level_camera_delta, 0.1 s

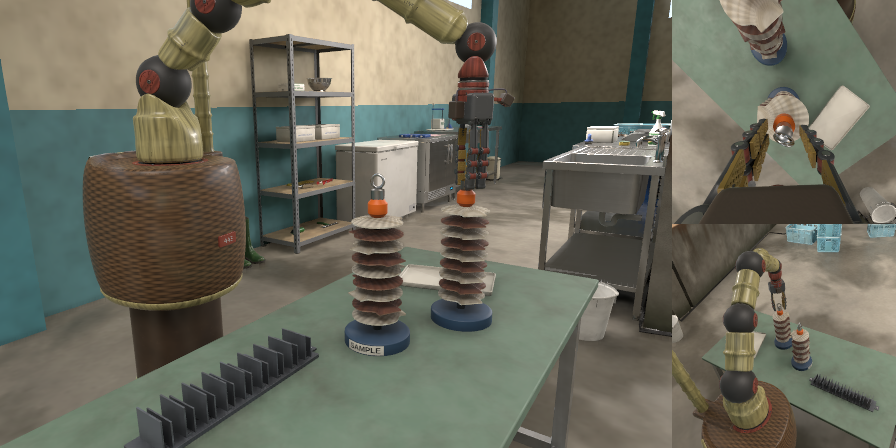R 287 156 1058, -1 100 1, -26 -1 97, 50. Base. Camera 490, 0 24 97, 100 2 0

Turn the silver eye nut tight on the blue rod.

R500474500 B500500500
